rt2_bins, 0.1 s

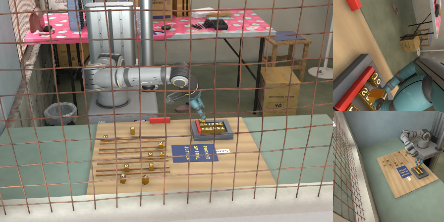R 372 339 82, 22 44 -87, -97 16 -16, 5, tips 13 27 104, 14 50 105, 6 38 52. Base. Camera 1624 114 743, -89 7 -45, 8 100 -1

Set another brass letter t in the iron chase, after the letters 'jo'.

0 124 132 126 127 127 134 255 128 128 128 128 128 128 128 128 128 128 128 128
